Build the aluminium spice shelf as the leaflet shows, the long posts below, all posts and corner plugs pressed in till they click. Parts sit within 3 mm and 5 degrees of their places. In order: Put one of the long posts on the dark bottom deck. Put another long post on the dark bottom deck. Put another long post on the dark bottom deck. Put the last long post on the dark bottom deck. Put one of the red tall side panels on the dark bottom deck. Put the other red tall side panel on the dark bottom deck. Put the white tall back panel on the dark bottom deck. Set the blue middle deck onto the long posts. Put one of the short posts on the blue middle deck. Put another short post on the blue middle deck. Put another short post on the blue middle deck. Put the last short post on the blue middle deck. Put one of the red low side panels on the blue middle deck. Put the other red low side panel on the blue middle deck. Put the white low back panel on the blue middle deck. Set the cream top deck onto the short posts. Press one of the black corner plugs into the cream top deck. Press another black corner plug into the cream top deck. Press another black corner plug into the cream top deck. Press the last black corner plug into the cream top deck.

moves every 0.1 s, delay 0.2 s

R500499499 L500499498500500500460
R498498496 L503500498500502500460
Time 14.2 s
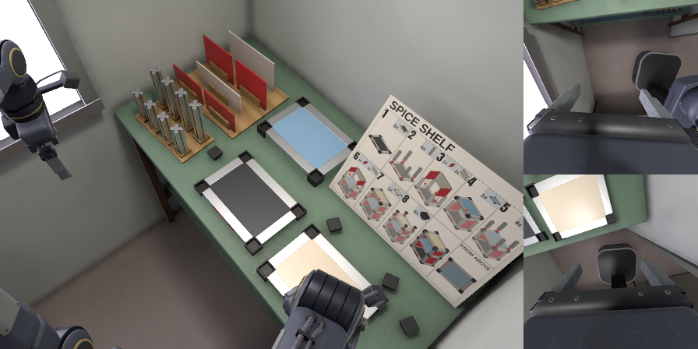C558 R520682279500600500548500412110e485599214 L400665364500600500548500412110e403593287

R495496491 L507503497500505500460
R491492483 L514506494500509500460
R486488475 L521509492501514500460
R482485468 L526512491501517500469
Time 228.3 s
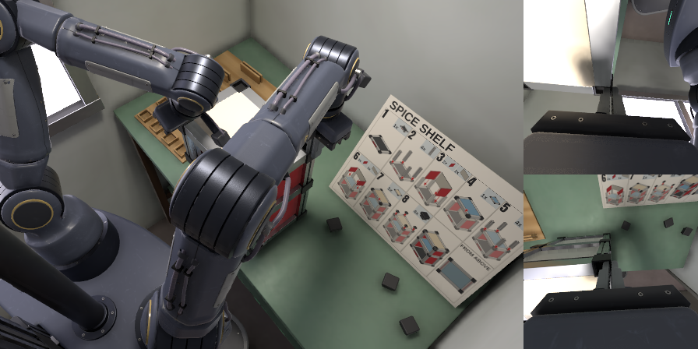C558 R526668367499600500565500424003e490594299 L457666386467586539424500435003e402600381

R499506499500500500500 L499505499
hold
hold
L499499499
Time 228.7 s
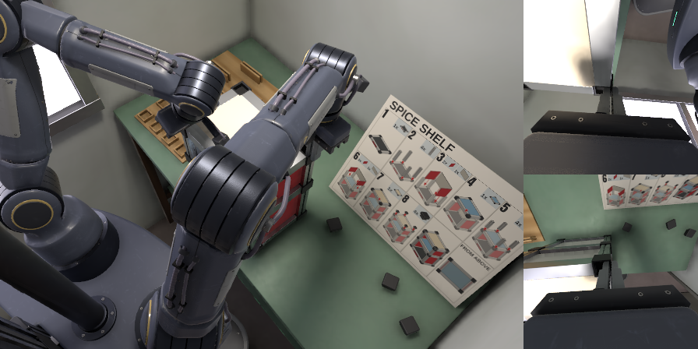C558 R527671367500600500565500424003e491594300 L457670386467586538424500435003e402600382

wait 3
R499502499 L499502499
R499505499 L499505499
R499503500
R499499500 L499499500
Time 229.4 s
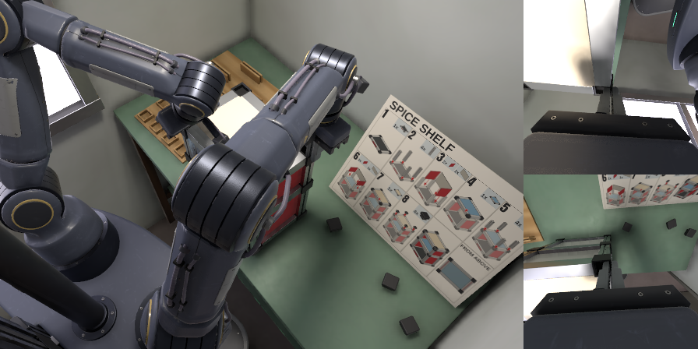C558 R527672367500600500565500424003e491594300 L457671386468586538424500435003e402600382

hold
hold
L499499499
hold
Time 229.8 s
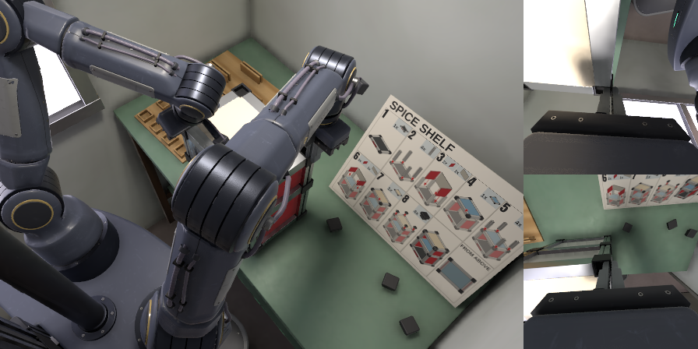C558 R527672367500600500565500424003e491594300 L457671386468586538424500435003e402600382

R499500499500500500513 L499500499500500500513
hold
hold
hold
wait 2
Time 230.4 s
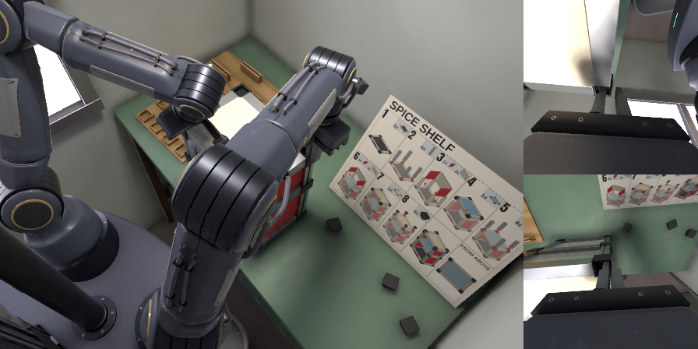C558 R527672367500600500565500424016e491594300 L457671386467586538424500435016e402600382

R499497499 L499498500
R499491499 L499491500
R499484500 L499484499
R499481500 L499481499
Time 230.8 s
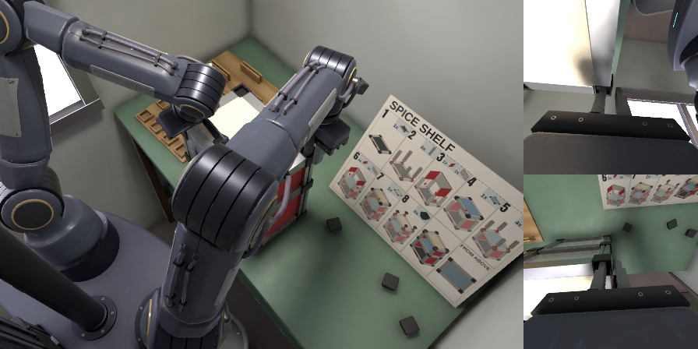C558 R527671367500600500565500424016e491594300 L457669386467586538424500435016e402600382

R499482499 L499482499
R499488499 L499489499
L499496499
hold
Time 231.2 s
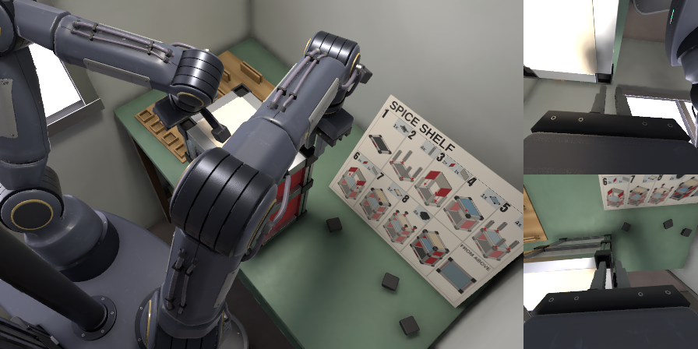C558 R527664367500600500565500424016e490594298 L457663386468586538424500435016e400599381

hold
R498499498500500500526 L500500504498500498536
R496498496500499500500 L502500508496500496500
R493497494 L504500515492499493500
R491496492500498500500 L507501521489499491500
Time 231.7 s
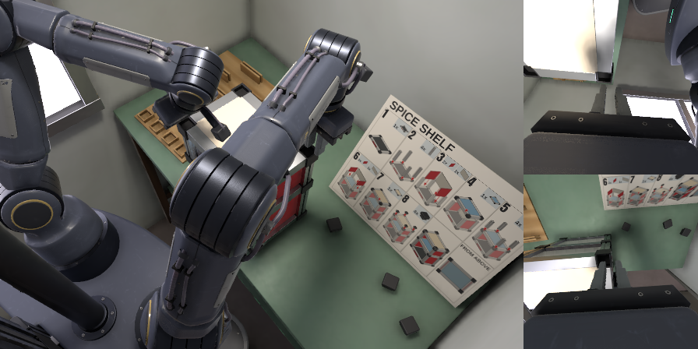C558 R526664367500600500565500424016e490593298 L457663387469588537424500435016e399599381

R489496490500497500500 L508502525488499489500
R487495487500497500500 L508503526487498488500
R484493484500497500500 L508507525487498488500
R483492483500496500500 L508513524488499488500e489509516
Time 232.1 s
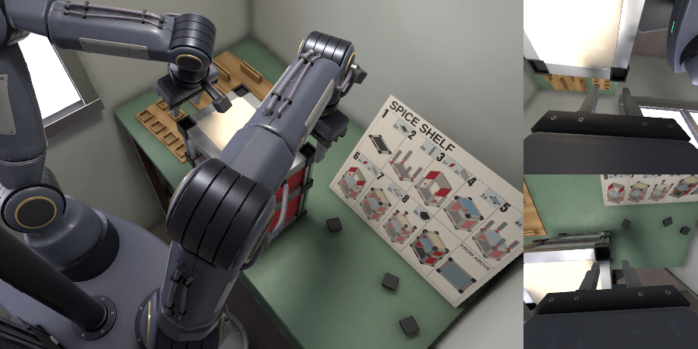C558 R523663363500600500567500426042e490593292 L461664396481596521425500434052e393600385

R482492482500496500500 L507524522489499489500
R483493483499496500500 L506533518491499491500
R483493482499496500500 L505543515493499493500
R483493482500496500500 L504547512494499494500
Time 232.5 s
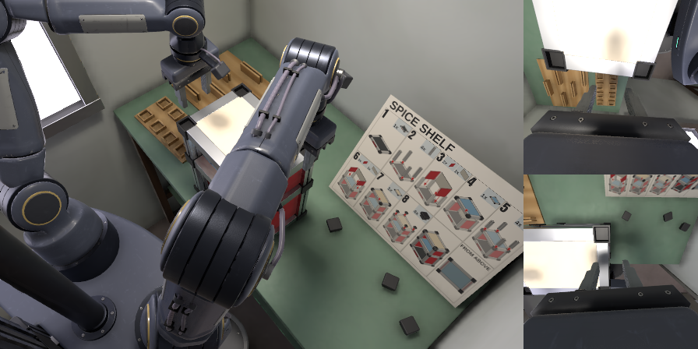C558 R516660356500600500571500430042e490593281 L464671406496600503426500432052e389604392

R482493482500496500500 L503550510495499494500
R482492482500496500500 L502550508496500495500
R483492482500496500500 L502550507497500496500
R483493482500496501500 L502550506497500497500
